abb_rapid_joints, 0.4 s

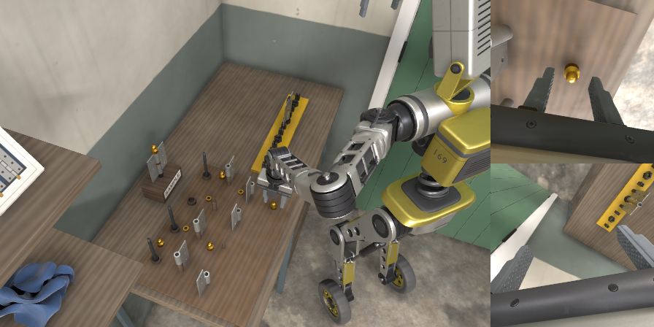R joints 151 -1 -126 60 -23 101 -134, 403 -5 477, 0 0 -100, 0 100 0, 110. L joints 74 127 -107 132 -104 61 -40, 138 463 47, 0 0 -100, -72 -69 0, 46. Torso joints 426. Base. Camera -488 846 1082, 59 -26 -76, -40 -92 0
T_ROB_R: MoveAbsJ [151.0,-1.0,-125.7,59.7,-23.1,100.8,-133.8], vmax, fine, tool0;
T_ROB_R: g_MoveTo 110.0;
T_ROB_L: MoveAbsJ [73.6,127.5,-107.4,131.6,-103.6,61.0,-39.9], vmax, fine, tool0;
T_ROB_L: g_MoveTo 45.5;
Set_torso [425.8];
Set_base [0.0,0.0,0.0];

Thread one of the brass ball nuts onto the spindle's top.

T_ROB_R: MoveAbsJ [151.0,-1.0,-125.7,59.4,-23.1,100.9,-133.8], vmax, fine, tool0;
T_ROB_L: MoveAbsJ [74.4,124.8,-112.5,129.6,-107.2,57.5,-37.9], vmax, fine, tool0;
Set_base [0.0,0.1,0.0];
